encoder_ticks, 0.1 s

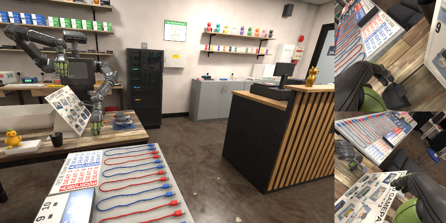R joints 142 24 -114 116 96 -69 87, 424 -45 1106, 0 0 -100, 100 0 0, 96, tips 15 -12 123, 21 106 124, 4 106 125, -13 107 122, -28 104 102. L joints 78 11 -107 41 74 -35 36, 694 110 762, 0 1 -100, -99 17 0, 61, tips 15 -9 125, 24 -85 126, 7 -84 125, -10 -40 66, -22 -39 60. Torso joints 379. Base. Camera 1747 137 1244, -86 40 -32, 41 91 4
3668,2322,753,3364,3136,1268,3043,96,15,-12,123,21,106,124,4,106,125,-13,107,122,-28,104,102,2932,2177,836,2520,2886,1645,2452,61,15,-9,125,24,-85,126,7,-84,125,-10,-40,66,-22,-39,60,379,0,0,2048

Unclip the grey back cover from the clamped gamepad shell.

3668,2322,753,3364,3136,1268,3043,96,15,-12,123,21,106,124,4,106,125,-13,107,122,-28,104,102,2938,2183,836,2532,2882,1640,2459,60,15,-9,125,24,-85,126,7,-85,125,-10,-40,66,-22,-39,60,379,0,0,2048
